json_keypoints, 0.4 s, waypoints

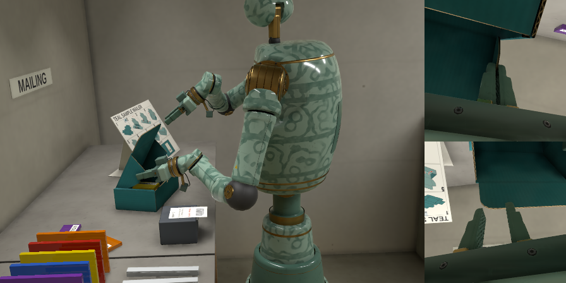R 440 -65 285, 78 15 -61, -26 96 -11, 30. L 491 125 128, 96 -1 -26, 1 100 -1, 2. Base. Camera -97 1493 634, 23 -94 -26, -97 -22 -5
{"right": {"points": [346.3, -82.1, 358.5, 446.3, -88.8, 287.8, 433.0, -40.4, 282.5]}, "left": {"points": [375.5, 126.7, 159.8, 491.4, 136.2, 128.1, 491.2, 113.8, 128.5]}, "base": [0.0, 0.0, 0.000]}

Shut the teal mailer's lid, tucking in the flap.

{"right": {"points": [408.6, -59.3, 453.7, 515.1, -53.0, 379.5, 448.0, 16.6, 355.9]}, "left": {"points": [376.4, 125.9, 160.2, 491.9, 135.2, 127.8, 491.9, 115.2, 128.0]}, "base": [-0.4, 0.5, 0.001]}
